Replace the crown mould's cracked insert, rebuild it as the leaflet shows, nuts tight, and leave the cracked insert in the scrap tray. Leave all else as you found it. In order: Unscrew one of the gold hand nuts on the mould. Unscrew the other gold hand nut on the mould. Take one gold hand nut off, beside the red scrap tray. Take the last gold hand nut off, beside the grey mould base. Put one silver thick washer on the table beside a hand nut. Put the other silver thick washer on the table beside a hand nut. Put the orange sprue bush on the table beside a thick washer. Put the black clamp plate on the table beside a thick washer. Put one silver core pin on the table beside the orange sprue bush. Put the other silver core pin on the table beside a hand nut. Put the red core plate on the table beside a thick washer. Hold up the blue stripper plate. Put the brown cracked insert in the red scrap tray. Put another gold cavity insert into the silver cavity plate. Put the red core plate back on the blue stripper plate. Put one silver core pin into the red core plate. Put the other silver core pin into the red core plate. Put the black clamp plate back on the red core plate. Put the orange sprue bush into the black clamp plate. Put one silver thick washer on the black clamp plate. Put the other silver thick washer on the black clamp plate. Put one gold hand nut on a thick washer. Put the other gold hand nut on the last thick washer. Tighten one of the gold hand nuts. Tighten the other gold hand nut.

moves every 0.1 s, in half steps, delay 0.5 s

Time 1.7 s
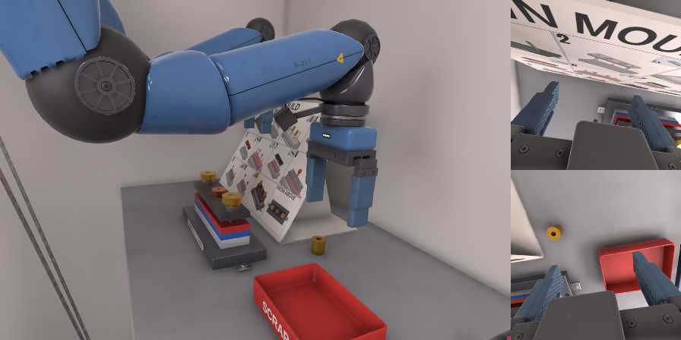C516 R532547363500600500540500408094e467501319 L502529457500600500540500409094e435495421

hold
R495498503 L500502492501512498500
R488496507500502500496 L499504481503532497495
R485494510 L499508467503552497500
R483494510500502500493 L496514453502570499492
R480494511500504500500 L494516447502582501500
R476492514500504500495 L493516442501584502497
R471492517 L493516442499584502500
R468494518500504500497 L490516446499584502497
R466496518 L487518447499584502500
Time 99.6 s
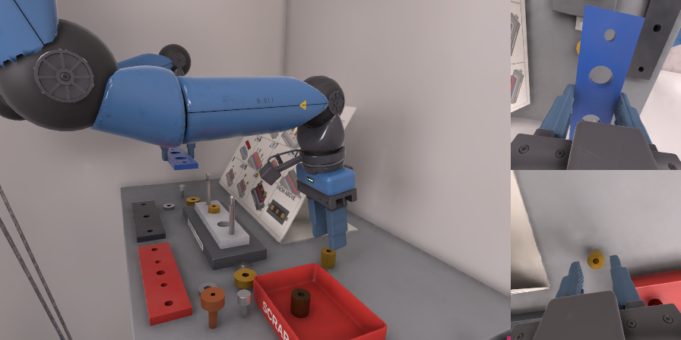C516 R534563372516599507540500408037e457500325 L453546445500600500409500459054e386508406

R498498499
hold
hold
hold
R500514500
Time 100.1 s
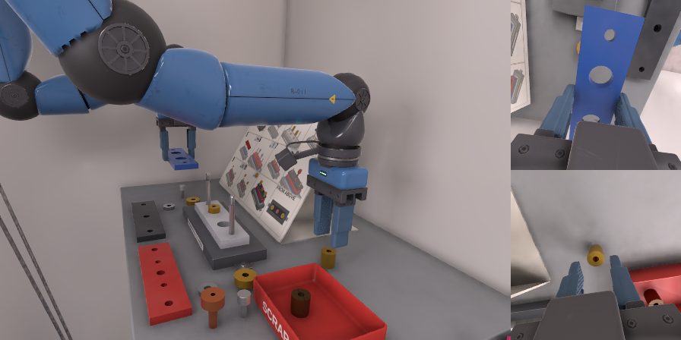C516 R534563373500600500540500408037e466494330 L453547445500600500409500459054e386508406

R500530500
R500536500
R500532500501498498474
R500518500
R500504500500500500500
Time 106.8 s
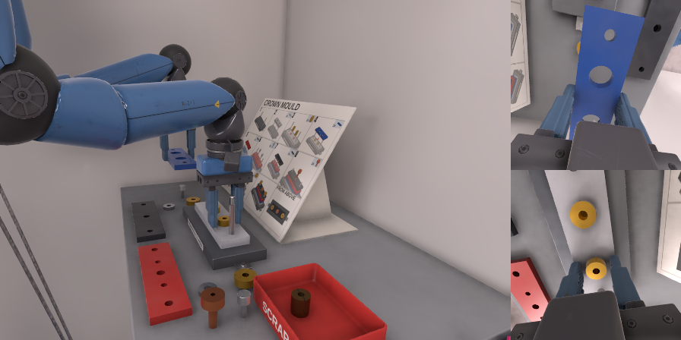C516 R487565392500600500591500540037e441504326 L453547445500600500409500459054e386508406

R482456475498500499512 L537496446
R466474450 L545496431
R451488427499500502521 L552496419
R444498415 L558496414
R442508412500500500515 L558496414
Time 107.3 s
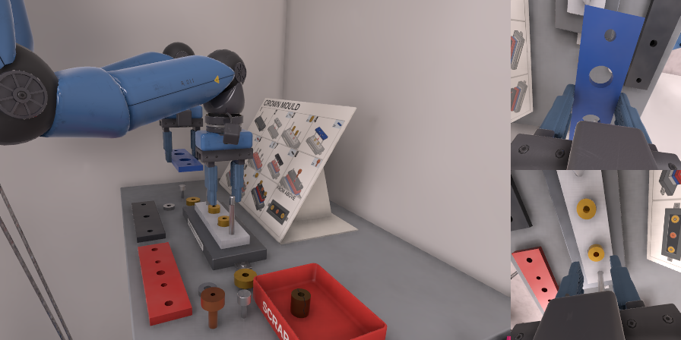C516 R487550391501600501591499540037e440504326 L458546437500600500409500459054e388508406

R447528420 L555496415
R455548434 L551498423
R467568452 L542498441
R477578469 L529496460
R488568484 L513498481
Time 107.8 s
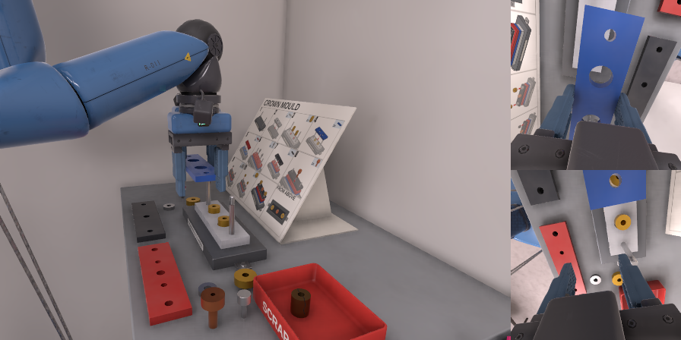C516 R477545376500600500591500540058e431507313 L471546419500600501409500459054e394507405

R495548495 L503498497
R498524499
hold
hold
hold
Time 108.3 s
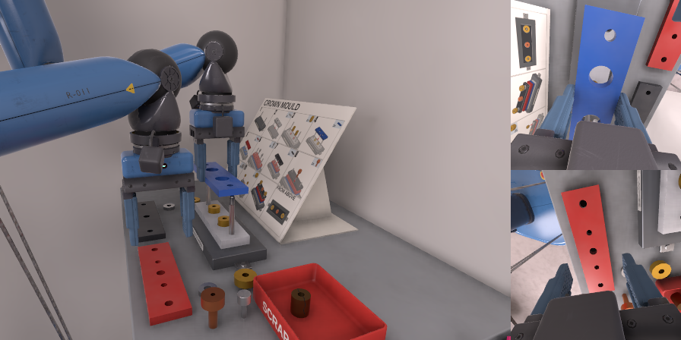C516 R466560360500600500591500540068e419507296 L483545400500600500409500459054e405505402

hold
L500502500503502497500
R500500500 L500504500
L500506500501500496500
L500506500501500496500
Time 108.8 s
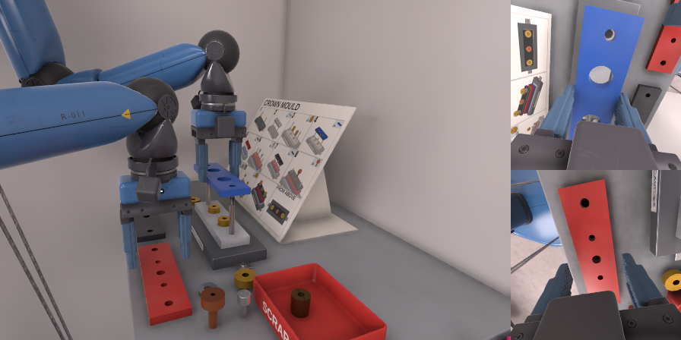C516 R465567359500600500591500540068e418507295 L484545399500600500409500459054e406505402

L500508500501500496500
L498508499501500496500
L497508497
L497508497502500499500
L496508499
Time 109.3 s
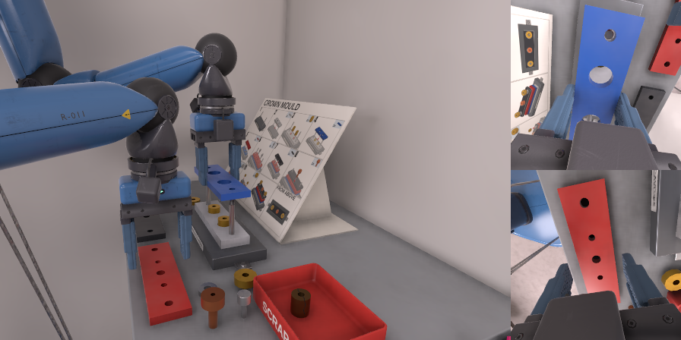C516 R465567359500600500591500540068e418507295 L484547399503600501408503460054e404505402

L496506501
L493506504
L493504504
L496502499
L498502493
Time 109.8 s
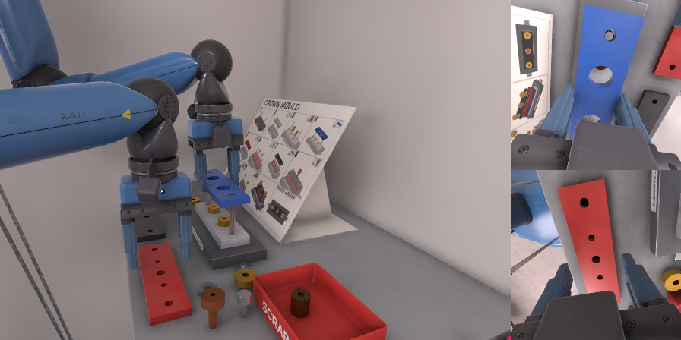C516 R465567359500600500591500540068e418507295 L484550399506600503409506460054e402506402

L501502490
L501502490
L500502494498500501500
L499506496
L498506499498500501500
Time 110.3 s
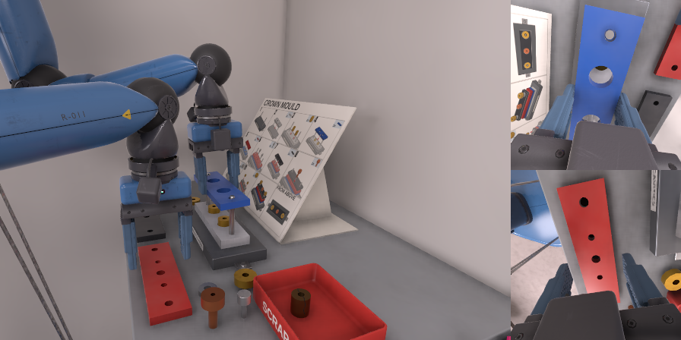C516 R465567359500600500591500540068e418507295 L484551399506600503409506460054e401506402

hold
hold
L499498498
hold
L499504498499500502500
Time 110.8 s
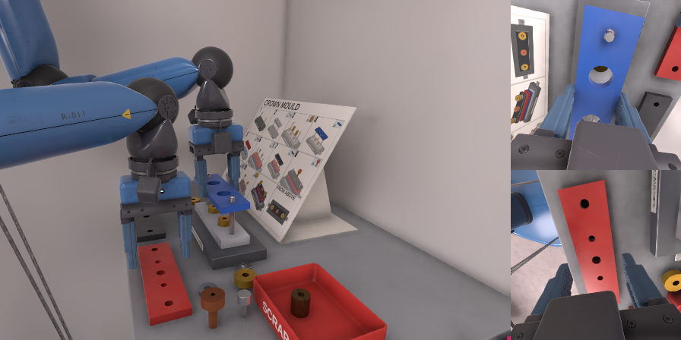C516 R465567359500600500591500540068e418507295 L484553399505600503409505460054e402506402

L500518500498500506500
L500530500496500509500
L500534500
L500528500
L500516500
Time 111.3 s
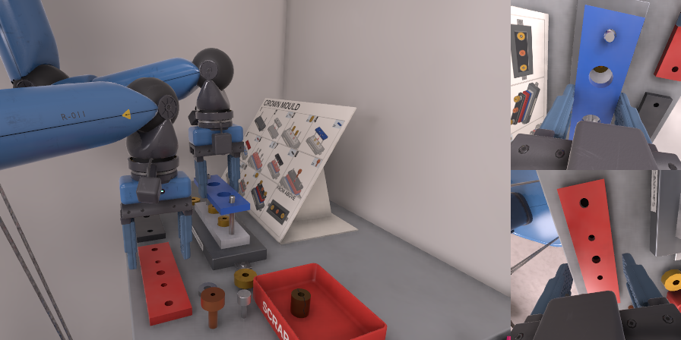C516 R465567359500600500591500540068e418507295 L484553399504600502409505460054e402506402

L502508501
L503504503
L505500505
L500500508
L496500509
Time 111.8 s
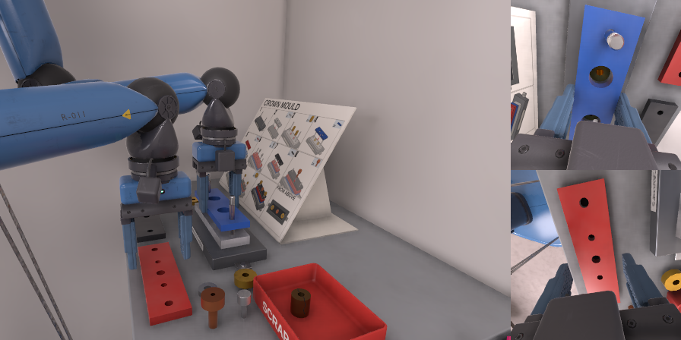C516 R465567359500600500591500540068e418507295 L484562399500600500408500460054e404505402

L493500504
L492500500
L495500495
L500498492
L504498491
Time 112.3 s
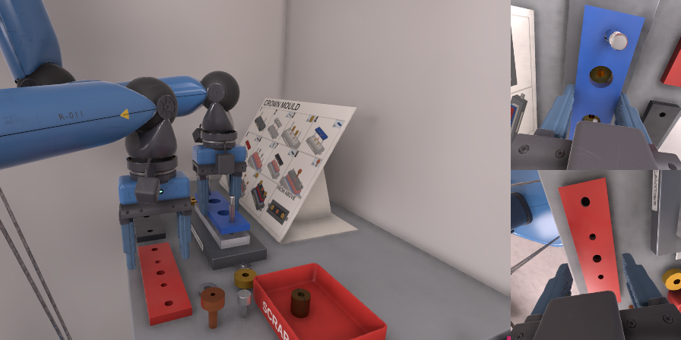C516 R465567359500600500591499540068e418507295 L484562400500600500408500460054e404505403

L506498493
L508498500
L507498504
L502498509
L500500508
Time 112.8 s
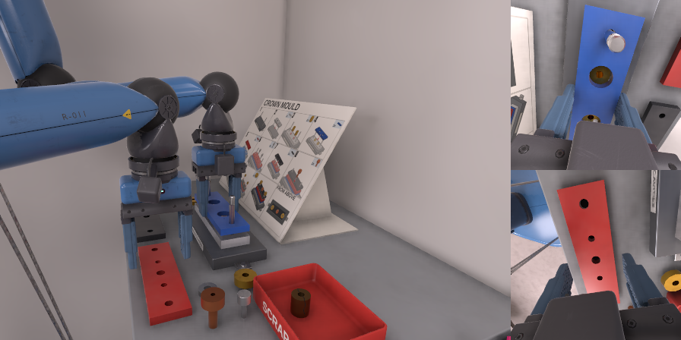C516 R465567360500600500591500541068e418507295 L484563399500600500408500460054e404505402

L499504502
L501506498
hold
hold
hold
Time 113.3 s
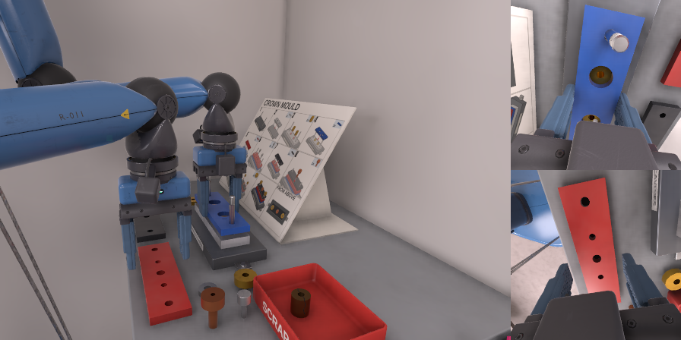C516 R465567359500600500591499540068e418507295 L484563400499600500408499460054e404505403

R501514498 L501498498
R501530498 L500502500
R500536500
R500532500 L500502500
R500518500
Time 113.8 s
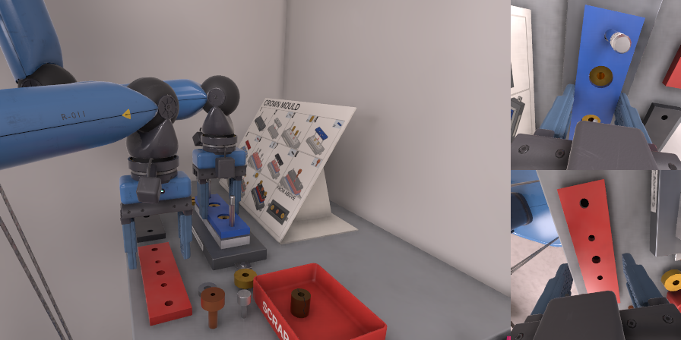C516 R465567359500600500591500540068e418507295 L484564400500600500408500460054e404505403

hold
hold
R500500500500500500472 L500500500500500500514
hold
hold
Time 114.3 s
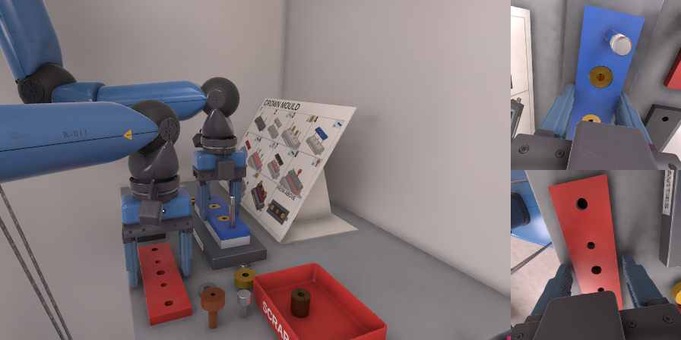C516 R465574359500600500591500540068e418507295 L484565399500600500408500460054e404505402

hold
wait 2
R500496500 L498496499
R500480500 L498484499
R499456502 L497474503
R502430509 L489476518
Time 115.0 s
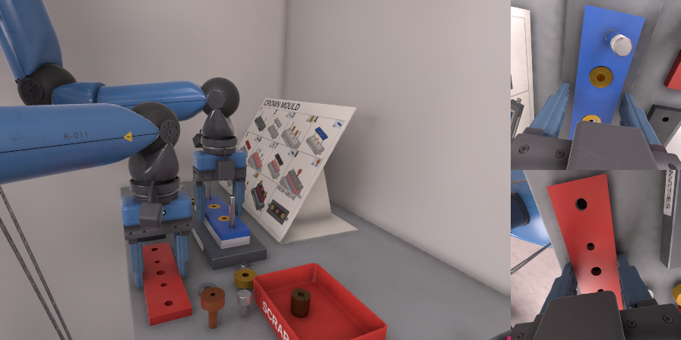C516 R466575359500600500591500540054e418507295 L484565399500600500408500460068e404505402

R506412516 L478482536500500500491
R514410533 L464488559
R521418547 L454492579500500500484
R528434565 L450496588
R535454579 L448498590500500500482
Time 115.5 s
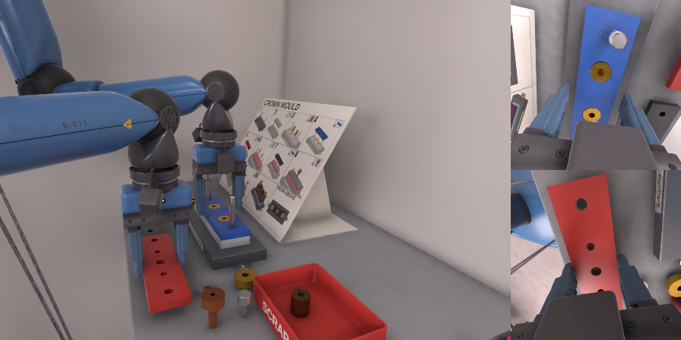C516 R466568359500600500591500540054e418507295 L484561400500600500408500460068e404505403

R539476587 L448500590
R541490587 L448500588502500501493
R539494587 L448500588
R534496581 L448500588502500501494
R527496563 L452502580
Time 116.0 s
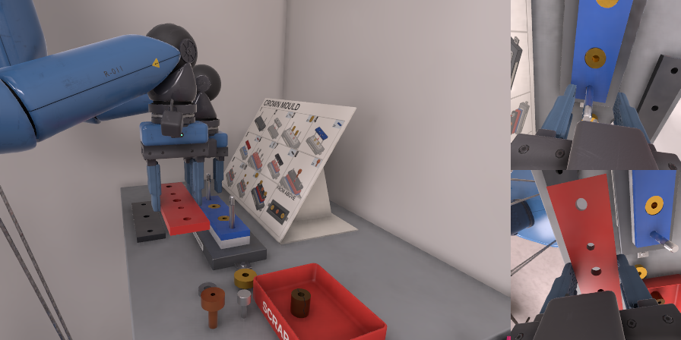C516 R471547372500600500591500540054e426508306 L472559420500600500408500460045e395507405

R518496542 L459504568
R509496519 L474506543
L487508519
R501498498 L494506507
hold
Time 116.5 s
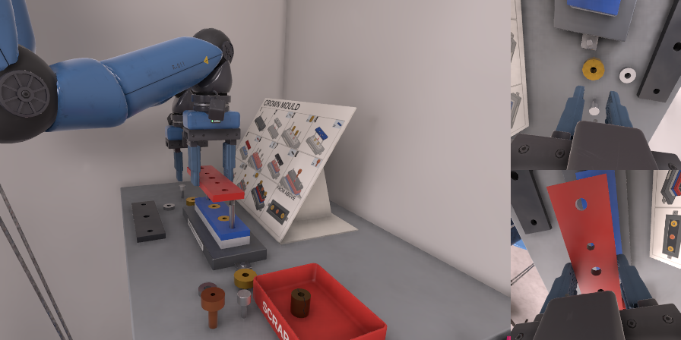C516 R482546396500600500591500540054e440504328 L458559444501600500408501460031e388508406

hold
hold
hold
hold
hold
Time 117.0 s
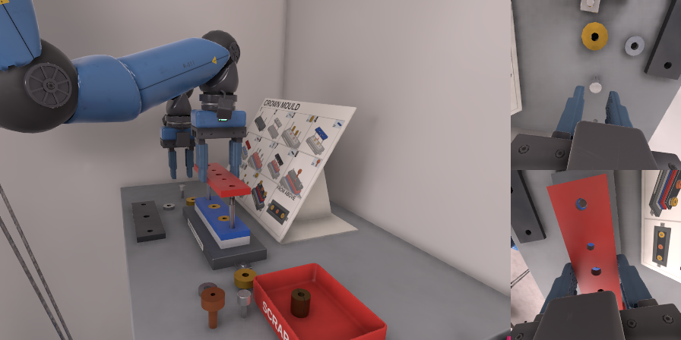C516 R484546399500600500591500540054e442502332 L453561453500600500408500460031e387508407

R499500498501502498500
R498504499501502496500
R500506500502500494500
R500506500
R498508499501500496500
R498508499
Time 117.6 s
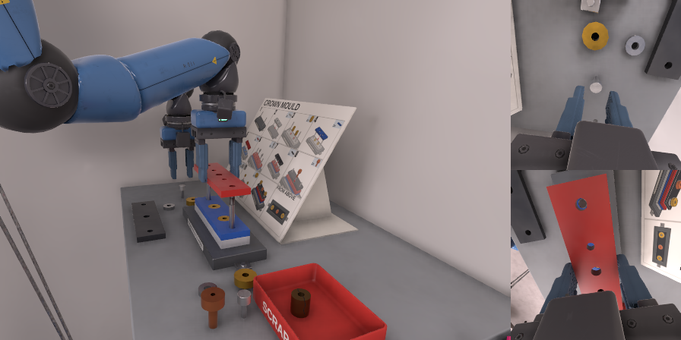C516 R484545400500600500591500540054e442502332 L453561453500600500408500460031e387508407

R496508499502500499500
R497506497
R497506497501500498500
R497508495
R498506493
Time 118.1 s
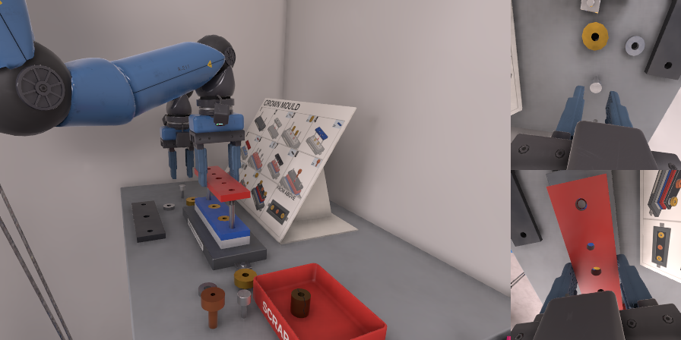C516 R484548399504600501592496540054e441502331 L453561453500600500408500460031e387508407

R498504493
R495504497
R494502500 L501498498
R493502504
R492502506
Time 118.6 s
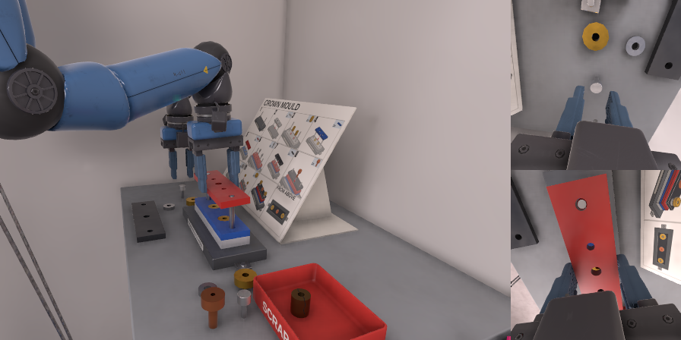C516 R484551399506600502591493540054e440503329 L453561453500600500408500460031e387508407

R493502504
R496506501499500504500
R496506499
R497502497
hold
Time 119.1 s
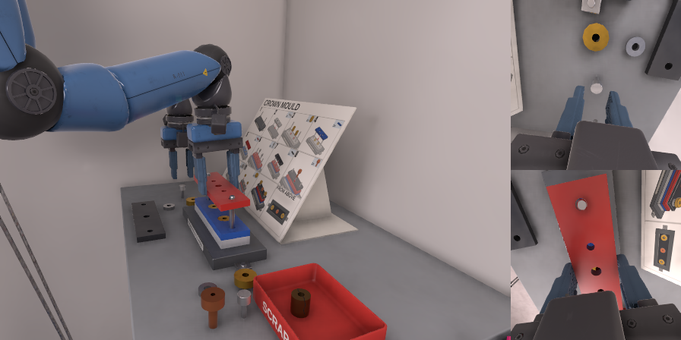C516 R484551400507600502591493540054e440503330 L453561452500600500408500460031e387508407

hold
R498512499498500506500 L499510498
R500524500497500510500 L498520499
R500532500498500508500 L498524499
R500534500 L500522500
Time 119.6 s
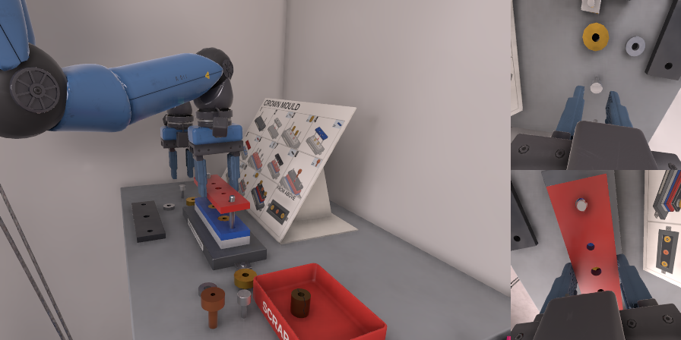C516 R484553400505600501591495540054e440503330 L453561453500600500408500460031e387508407

R500526500 L500522500
R499516498500500500514 L500520500500500500476
R499506498 L498512499
hold
hold
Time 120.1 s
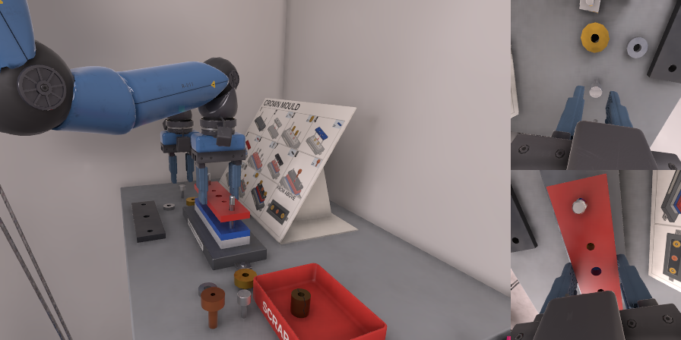C516 R484558399500600500592500540054e442502331 L453564453500600500408500460031e387508407

hold
R500500500
R500498500 L501496498
R500480500 L501480498
R501464498500502500500 L502458499
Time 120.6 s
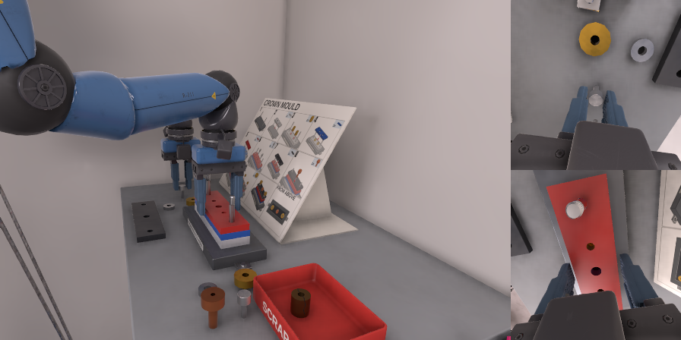C516 R484562399500600500592500540068e442502331 L453569453500600500408500460018e387508407

R501472488500508500500 L506430491
R506486470500518500492 L511412482
R513494441500542500500 L519412466500500500500
R522498415500566500484 L530420450501500498500
R524500399500576500500 L540436436502500494500
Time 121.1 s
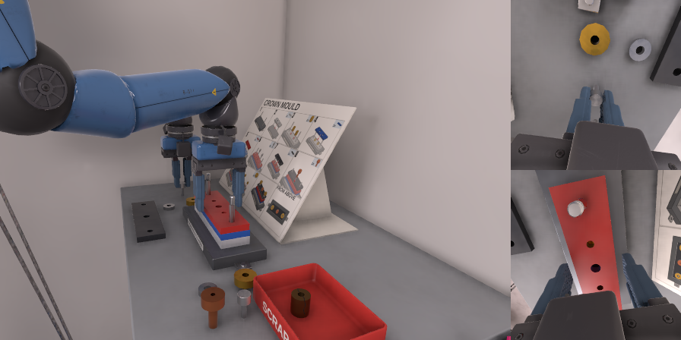C516 R484559399500600500592500540068e442502331 L453565452500600500408500460016e387508407

R526500393500580500490 L549454424502500492500
R526500393498582499500 L553474417
R525500397498582499492 L554490413497500497500
R523502403500584500500 L554498413496500499500
R523506411500586500495 L551500414497500503500
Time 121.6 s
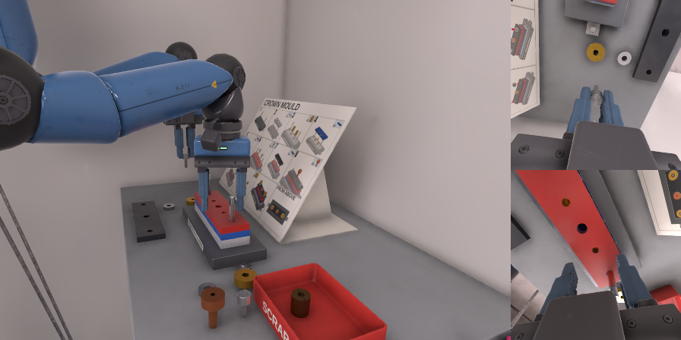C516 R488556384500600500600500501052e439505323 L459543443502600502409502460016e389507407

R521508419498574499500 L546506421497500505500
R517510426498558499500 L539514432497500505500
R515516442498534499500 L526526457498500506500
R511520459 L511534480
R505512481 L502540494
